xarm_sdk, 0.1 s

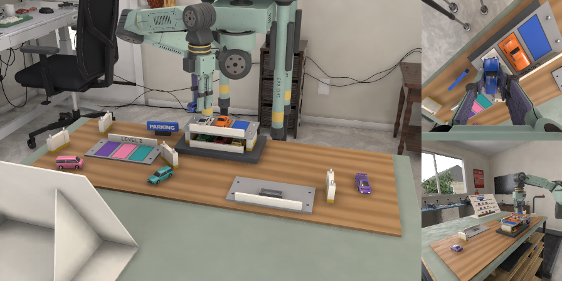R 524 -34 145, 0 -1 -100, 61 79 -1, 29. Base. Camera 1725 356 646, -86 -26 -45, -28 96 -1
arm.set_servo_cartesian([523.9, -34.3, 145.2, -179.4, 0.5, 142.4])
arm.set_gripper_position(207)
base.move(0.0, 0.0, 0.0)

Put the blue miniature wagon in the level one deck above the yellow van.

arm.set_servo_cartesian([527.9, 33.0, 144.3, -179.9, 0.3, 162.7])
arm.set_gripper_position(140)
base.move(-0.1, -0.1, 0.0)
